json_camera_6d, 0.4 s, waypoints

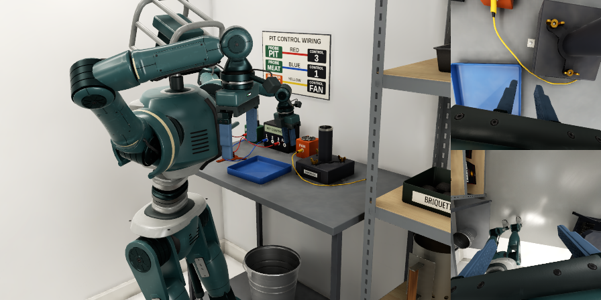R 31 -13 1006, 5 95 32, -45 31 -84, 110. L 263 -35 1969, 17 91 39, 54 24 -81, 32. Base. Camera 752, -5 -95 -32
{"right": {"position": [0.031, -0.013, 1.006], "rotation": [0.894, 0.103, -0.437, -0.446, 0.306, -0.841], "gripper": 0.110}, "left": {"position": [0.263, -0.035, 1.969], "rotation": [0.824, -0.349, 0.446, 0.539, 0.243, -0.807], "gripper": 0.032}, "base": [0.000, 0.000, 0.000]}

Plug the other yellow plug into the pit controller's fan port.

{"right": {"position": [0.031, -0.012, 1.006], "rotation": [0.894, 0.103, -0.436, -0.446, 0.307, -0.841], "gripper": 0.110}, "left": {"position": [0.313, -0.005, 1.873], "rotation": [0.868, -0.338, 0.364, 0.458, 0.259, -0.851], "gripper": 0.032}, "base": [0.000, 0.000, 0.000]}
